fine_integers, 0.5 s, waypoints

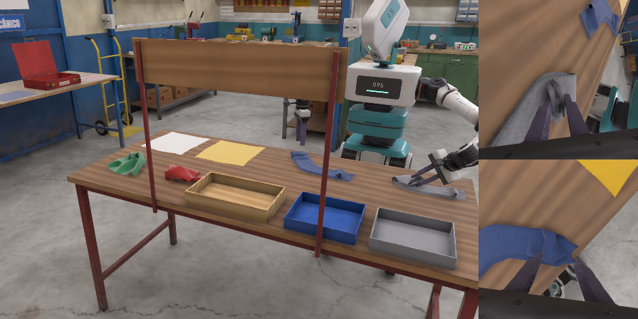R 327 -304 873, 5 3 -100, -81 -58 -6, 67. L 437 256 835, -38 -59 -71, -38 -60 71, 26. Base. Camera 2022 311 1523, -80 -46 -39, -50 87 0
32726,-30368,87293,-27527,14119,-485,6697,43717,25583,83548,22777,-6695,-2806,2647,0,0,0

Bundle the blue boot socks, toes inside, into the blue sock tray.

32736,-30368,87289,-27528,14121,-484,6697,45732,29376,85000,23314,-6353,-2694,3147,8,-1,0
